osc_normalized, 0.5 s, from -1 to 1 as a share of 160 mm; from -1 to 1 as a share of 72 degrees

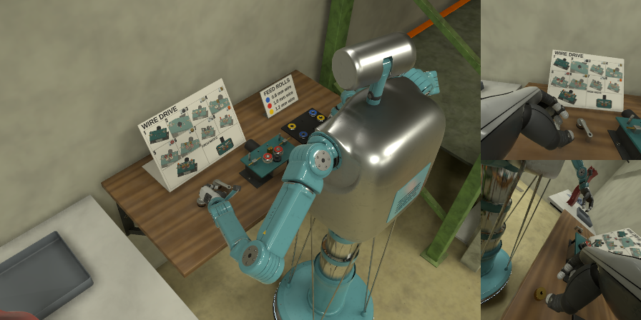R 294 -203 80, 0 0 -100, 22 98 0, 20, tips 16 22 124, 16 71 125, 6 43 73. L 350 315 157, 26 -70 -67, -94 -35 0, 22, tips 15 -29 125, 24 -66 126, 6 -65 126. Base. Camera -483 970 1461, 50 -46 -73, -67 -74 0

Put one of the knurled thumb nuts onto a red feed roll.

[-0.009, -0.013, -0.082, -0.001, -0.002, 0.014, 0.52, 0.000, 0.000, 0.000, 0.000, 0.006, 0.002, 0.000, -0.006, 0.004, 0.000, 0.000, 0.000, 0.000, 0.000, 0.000, 0.54, 0.000, 0.000, 0.000, 0.000, 0.000, 0.000, 0.000, 0.000, 0.000, 0.000, 0.000, 0.000]
